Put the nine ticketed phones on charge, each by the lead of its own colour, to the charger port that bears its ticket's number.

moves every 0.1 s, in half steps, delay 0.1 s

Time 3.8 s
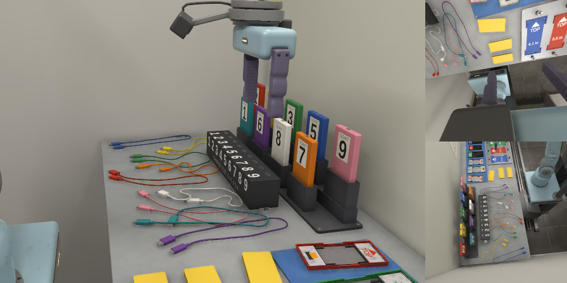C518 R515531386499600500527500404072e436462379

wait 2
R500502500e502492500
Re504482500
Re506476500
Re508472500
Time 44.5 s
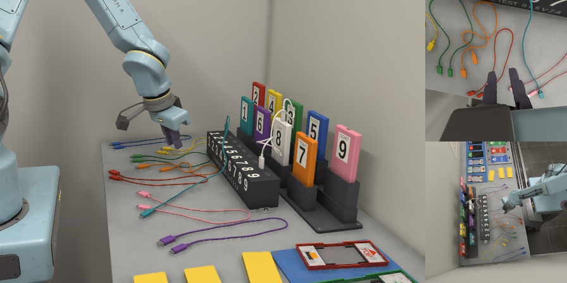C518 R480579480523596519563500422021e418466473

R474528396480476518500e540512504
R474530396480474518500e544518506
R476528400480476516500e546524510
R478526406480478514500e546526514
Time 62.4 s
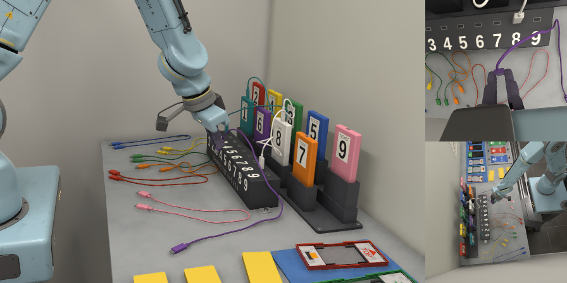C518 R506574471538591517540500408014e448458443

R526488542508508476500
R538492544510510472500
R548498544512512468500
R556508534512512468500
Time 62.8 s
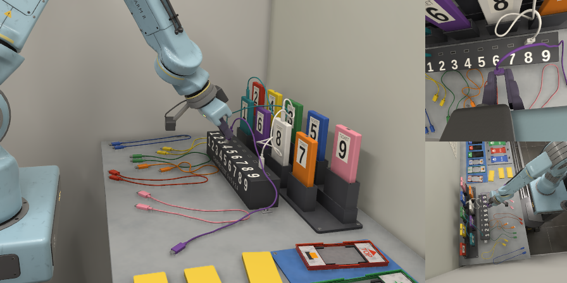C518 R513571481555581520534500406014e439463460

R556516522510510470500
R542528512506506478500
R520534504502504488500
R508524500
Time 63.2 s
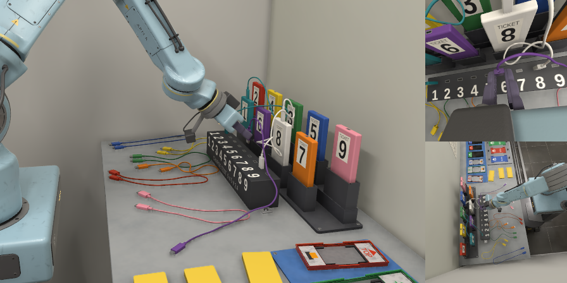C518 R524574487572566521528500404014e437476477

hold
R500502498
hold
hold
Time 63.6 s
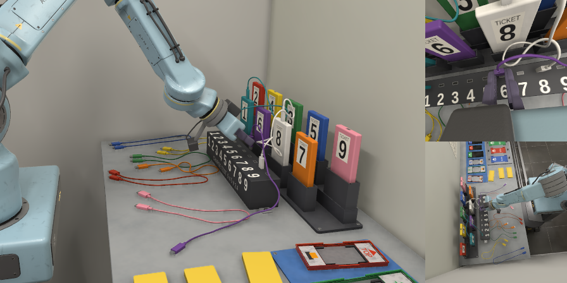C518 R525577487574564520527500404014e438479480

hold
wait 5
R498510498
R498520498
R500522500
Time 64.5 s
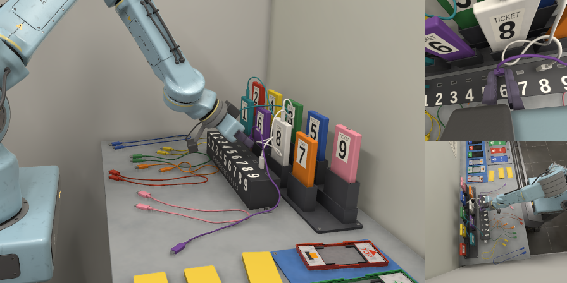C518 R524579486574564520527500404014e438479481

R500520500
R500518500
R500520500
R500530500
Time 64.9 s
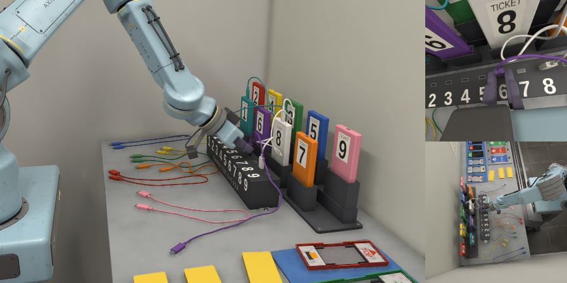C518 R524582486574564521527500404014e439483483

R500538500
R500538500
R500534500
R500516500
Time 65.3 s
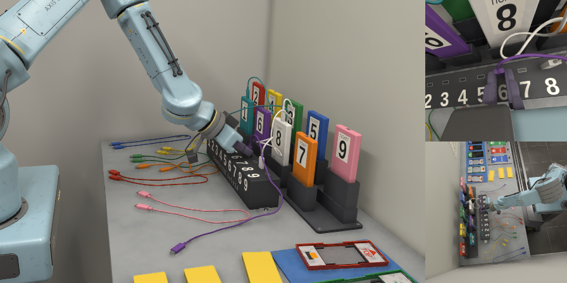C518 R524583486576562521527500404014e439485485

R500506500
R500502500
hold
hold
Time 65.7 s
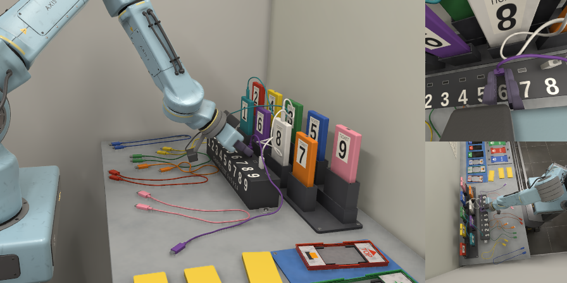C518 R524583486574564520527500404014e440484483

R498500502500500502510
R498500504500500502507
hold
hold
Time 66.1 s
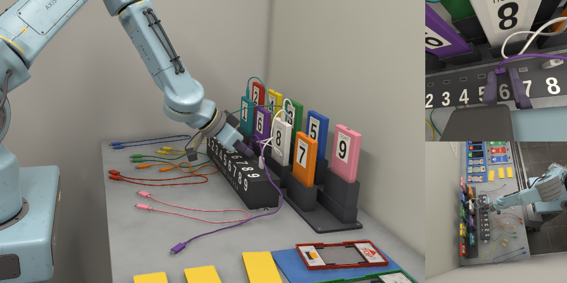C518 R524583487574564520527500404021e440484483

hold
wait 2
R486488496500500502500e484486496
R468474492498500506500
R448460486496500512500
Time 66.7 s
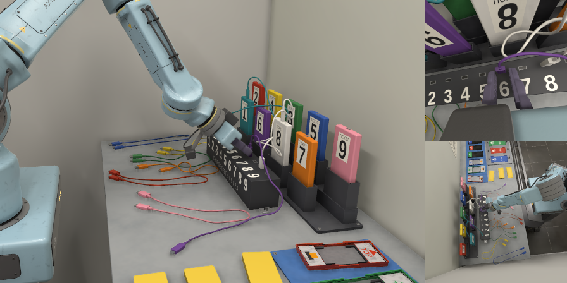C518 R522581486573565520527500404021e438482483

R438450480496500516500
R432450468494496518500
R432458456492492522500
R450484438492486524500e514438410
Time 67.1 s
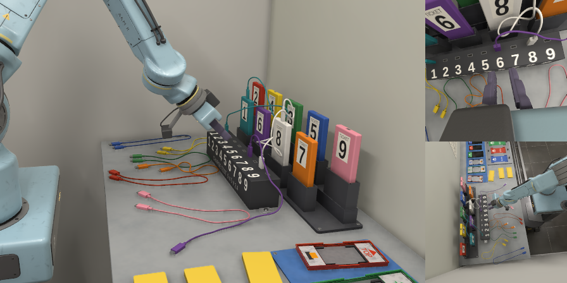C518 R508571481564575519529500404021e430468471

R468510424492482524500e542462418
R478524420490480524500e552476426
R480524422490478522500e550484434
R482522424490478522500e548488440
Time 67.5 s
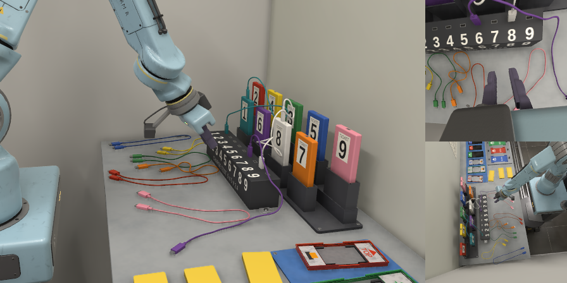C518 R501573465547586521541500409021e436458454

R482524426488480520500e546492438
R484522428488480518500e546494432
R484520432488482518500e542496434
R484518436488484516500e534500448
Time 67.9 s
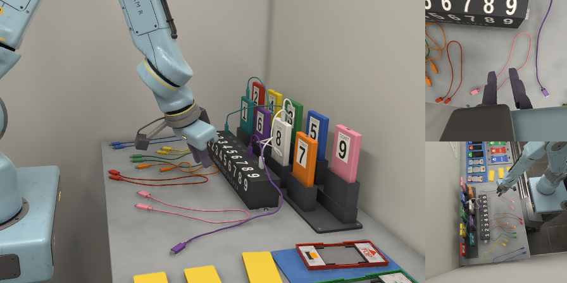C518 R497578449531593520554500416021e446456440

R484520436488482516500e524506478
R482524424486478518500e524514500
R480528414482476520500
R478528410480476520500
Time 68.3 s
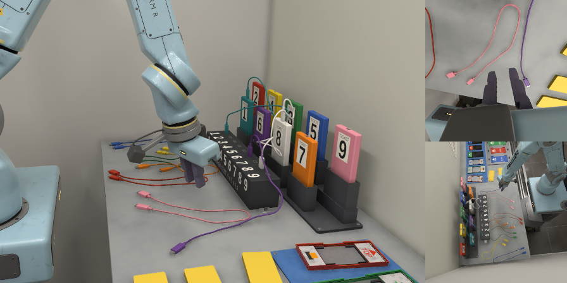C518 R493582434516598514566500425021e452457433

R480528410480476520500
R482528416480478518500
R484526430482482514500
R488518450488486508500
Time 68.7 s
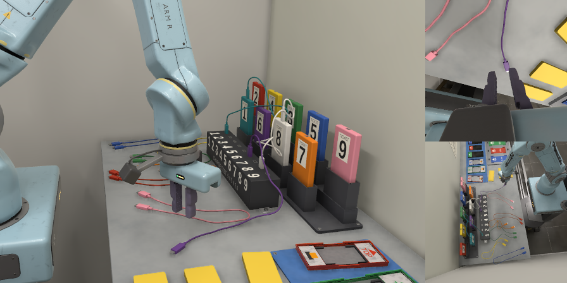C518 R489588415500600501578500437021e460462436

R494510470492492504500
R498506486496496502500
R500502496
R500500498
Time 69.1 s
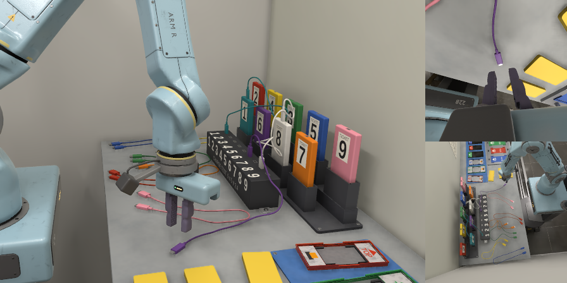C518 R487590409497600496581500442021e464465436

hold
hold
R500504500494500504500
R498508500486498510500
R498512504480498516500
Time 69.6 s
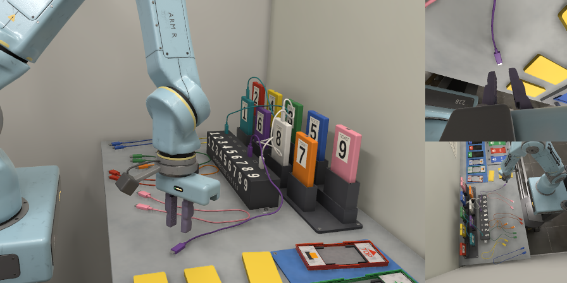C518 R487591409496600494581500441021e464466438

R498514502474498518500
R500516502470496520500
R500516502468496520500
R498514502468496520500
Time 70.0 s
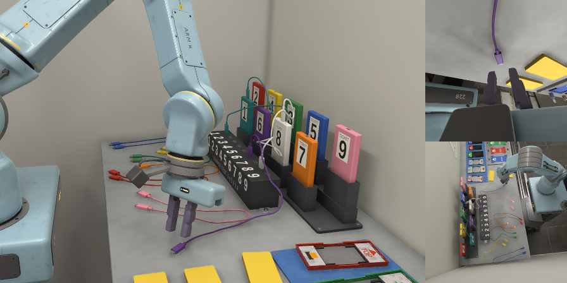C518 R487593409483596476582500443021e465478459

R498514502470496520500
R500516502474496518500
R500518502478498514500
R500522500e504542524
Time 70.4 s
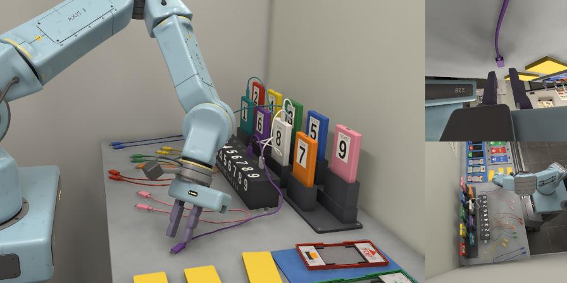C518 R487597410471585455584500446021e464496476

R500524500496498502500e510522504
R500516498
hold
hold
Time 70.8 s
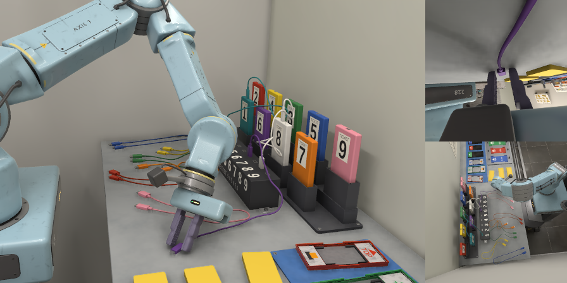C518 R487601410469581450584500446021e465502480

R498504500500500500479
hold
hold
hold
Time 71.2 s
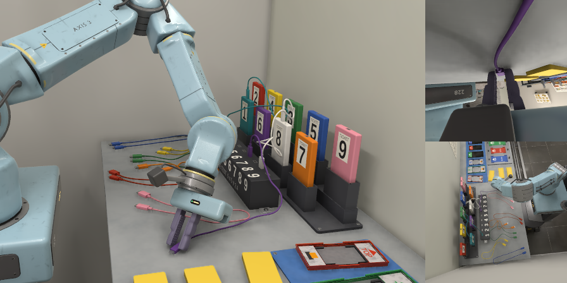C518 R487601410469581450584499446012e465502480

hold
hold
hold
hold
R500484502506504498500
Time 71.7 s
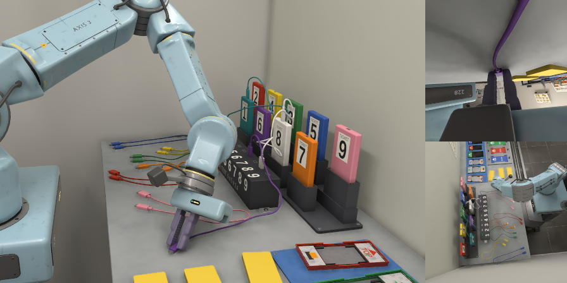C518 R487601410469581450584499446011e465502480

R500464504512508494500
R502442512520510488500
R506430526524512484500
R512432542526514482500
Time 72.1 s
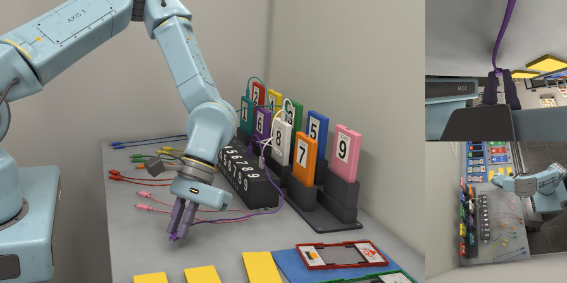C518 R487593411471586458582500442011e462492475

R516440560526516480500e450416458
R520452578526516478500e448430466
R524460590526516478500e448446476
R528464596524516478500e452458482
